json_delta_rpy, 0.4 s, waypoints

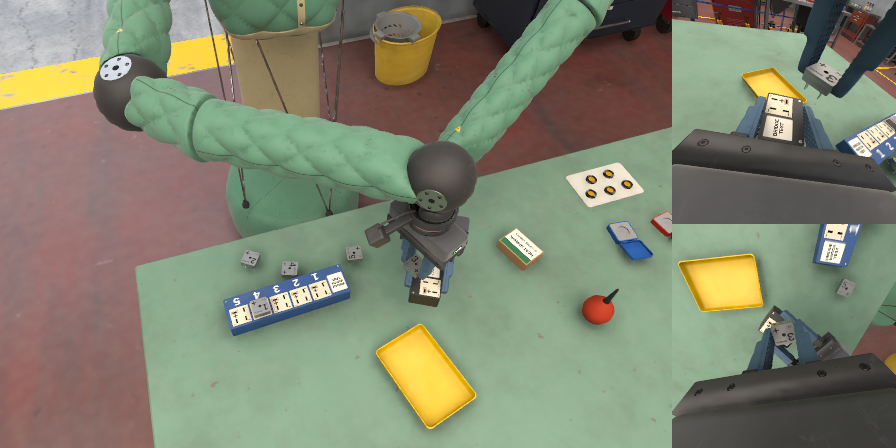R 927 112 150, 0 -1 -100, -88 -47 0, 28. L 932 137 85, 87 -37 -33, -39 -92 1, 50. Camera 1298 -97 830, -56 12 -82, 20 98 0

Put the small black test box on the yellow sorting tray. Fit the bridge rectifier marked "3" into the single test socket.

{"right": {"position": {"x": 48.5, "y": -20.9, "z": 12.3}, "rotation": {"roll": 0.4, "pitch": -0.1, "yaw": -19.9}, "grip": 0.00}, "left": {"position": {"x": 34.5, "y": -49.9, "z": 23.7}, "rotation": {"roll": 0.3, "pitch": 0.3, "yaw": 26.6}, "grip": 0.36}}
